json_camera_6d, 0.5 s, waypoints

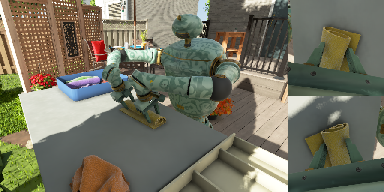R -78 43 912, 36 69 62, 63 -67 38, 45. L 44 95 783, 30 75 59, -71 59 -39, 51. Base. Camera 1232, 1 -92 -39
{"right": {"position": [-0.078, 0.043, 0.912], "rotation": [-0.685, -0.259, 0.681, 0.634, -0.673, 0.381], "gripper": 0.045}, "left": {"position": [0.044, 0.095, 0.783], "rotation": [0.642, 0.300, -0.705, -0.706, 0.590, -0.392], "gripper": 0.051}, "base": [0.000, 0.000, 0.000]}

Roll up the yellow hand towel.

{"right": {"position": [-0.093, 0.046, 0.900], "rotation": [-0.685, -0.262, 0.679, 0.644, -0.653, 0.398], "gripper": 0.048}, "left": {"position": [0.028, 0.098, 0.769], "rotation": [0.643, 0.298, -0.705, -0.711, 0.575, -0.405], "gripper": 0.054}, "base": [0.000, 0.000, 0.000]}
